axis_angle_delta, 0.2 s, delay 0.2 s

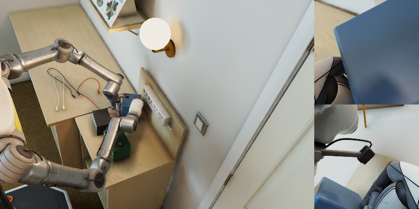R 742 131 906, 43 54 -72, 52 50 69, 0, tips 22 47 87, 18 55 133, 6 47 80, -11 43 72. L 658 188 786, -3 -43 -90, -39 -83 40, 0, tips 18 -41 121, 20 -61 122, 7 -48 68, -11 -47 60. Base. Camera 167 -875 2153, 40 56 -73, 88 -46 13

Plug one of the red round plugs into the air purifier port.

right position: 0.1 0.0 -1.0; rotation: -0.48 0.88 0.00 0.9; thumb: 0.0 0.0 0.0; index: 0.2 -1.3 -0.6; middle: 0.0 0.0 0.0; ring: 0.0 0.0 0.0
left position: -0.4 0.2 -0.1; rotation: -0.72 0.45 -0.52 0.2; thumb: 0.2 -2.1 -1.0; index: 0.3 1.8 -1.1; middle: 0.0 0.0 0.0; ring: 0.0 0.0 0.0
base: 0.0 0.0 -0.1
